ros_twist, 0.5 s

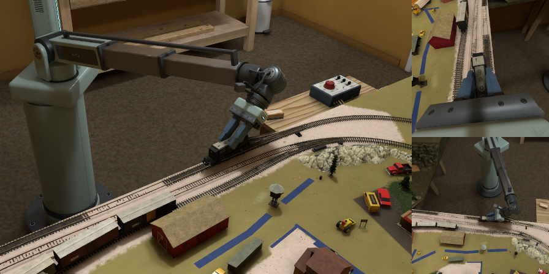R 859 -638 1074, -47 -60 -64, -78 63 -1, 27. Camera 929 -1699 1821, -10 81 -57, 99 16 4

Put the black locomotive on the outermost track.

twist: {linear: {x: -0.027, y: -0.010, z: -0.033}, angular: {x: 0.00, y: 0.00, z: -0.17}}
gripper: {position: 0.020}
